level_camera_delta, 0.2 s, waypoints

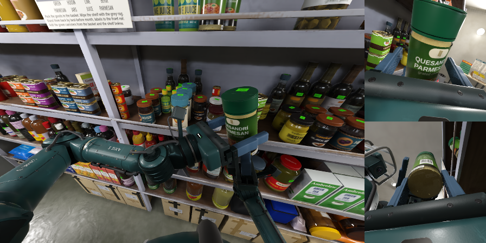R 153 221 220, -28 -96 7, 24 0 97, 65. L 140 172 224, 92 -22 32, 29 -17 -94, 90. Base. Head 10 35. Camera 1439, 0 57 82, 100 0 0

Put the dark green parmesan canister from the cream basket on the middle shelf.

R500499500509528499494 L497491500497501510500 B500500500
